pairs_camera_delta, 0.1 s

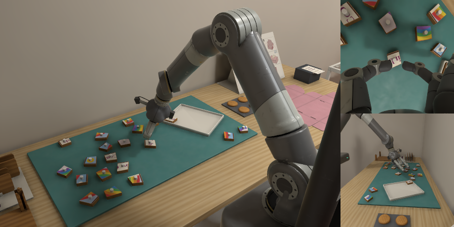R -87 76 1299, -30 69 66, 26 -60 76, 21, tips 0 -23 158, 30 123 158, 0 21 160, -30 124 157. Base. Camera 806, 0 -86 -51

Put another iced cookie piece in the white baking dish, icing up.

position x=-1 y=+0 z=+1 rotation rx=-3.2 ry=+13.2 rz=-0.6 grip=+1 thumb thumb_x=+0 thumb_y=+0 thumb_z=+0 index index_x=+0 index_y=+1 index_z=-2 middle middle_x=+0 middle_y=+0 middle_z=+0 ring ring_x=+0 ring_y=+0 ring_z=-1
